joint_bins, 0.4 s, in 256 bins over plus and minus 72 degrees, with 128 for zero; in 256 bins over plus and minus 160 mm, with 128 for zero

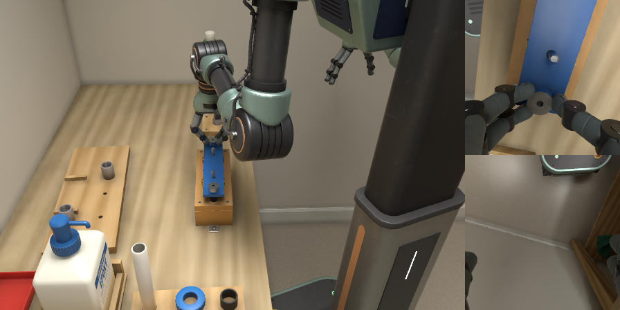R joints -1 -7 115 -7 -114 -93, 395 -212 188, 0 0 -100, 0 100 0, 126, tips 0 -75 146, 12 74 147, -12 74 147. L joints -17 8 117 8 -99 -94, 321 267 116, 0 0 -100, 14 99 0, 15, tips 0 16 145, 12 -16 146, -12 -16 146. Torso joints 872. Base. Camera -568 579 751, 74 -31 -59, -38 -93 1

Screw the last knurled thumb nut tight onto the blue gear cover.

128 128 128 128 128 128 255 128 128 128 128 128 128 128 128 128 128 128 128 128 128 42 0 128 128 128 128 128 128 128 128 128 128 128 128 128
